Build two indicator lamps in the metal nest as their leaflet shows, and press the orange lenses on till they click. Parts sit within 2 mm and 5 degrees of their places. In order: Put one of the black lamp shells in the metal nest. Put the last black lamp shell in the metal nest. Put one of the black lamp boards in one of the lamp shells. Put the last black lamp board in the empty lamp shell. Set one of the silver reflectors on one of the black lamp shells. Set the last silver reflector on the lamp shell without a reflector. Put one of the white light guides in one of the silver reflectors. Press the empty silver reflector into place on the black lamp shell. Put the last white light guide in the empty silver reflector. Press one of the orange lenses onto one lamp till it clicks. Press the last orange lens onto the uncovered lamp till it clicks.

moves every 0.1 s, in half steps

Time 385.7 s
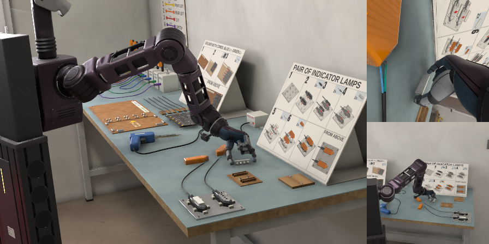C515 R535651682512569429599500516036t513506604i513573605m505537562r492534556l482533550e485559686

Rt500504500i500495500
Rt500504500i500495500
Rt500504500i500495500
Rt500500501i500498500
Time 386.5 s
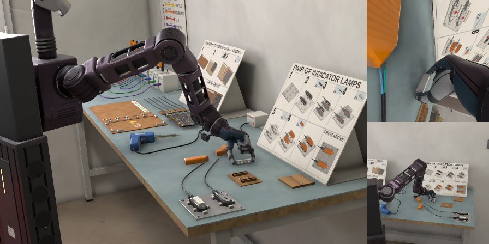C515 R535651682512569429599500516029t513511605i513567605m505537560r492534554l482533549e485559686

Rt500513498i501487498m500500497l501501498
Rr500500498
Rm500500497r500500498l500500498
hold
R499496501m500500498r500500498l500500498
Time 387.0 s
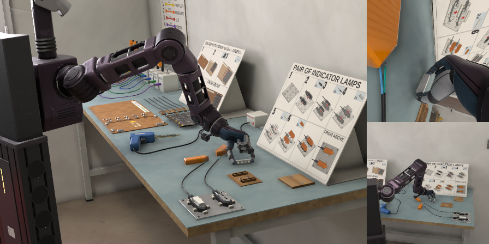C515 R535651682512569429599500516028t512511604i513566605m505537556r492533551l482533546e485559686

R497492500
R499488499509500502500t501513499m500500498r500500498l500501498
R500486497522500506500
R500488494537500506500
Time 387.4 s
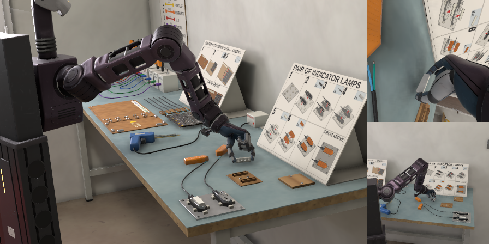C515 R535649682510577438599501516029t513511605i513566605m505537554r492533549l482534544e483557681

R498490493546500506500t501514498m500501498r500501499l500501499
R498492493550500507500e460492427
R500492494554500508500e461494436
R500494494554500508500e464496447
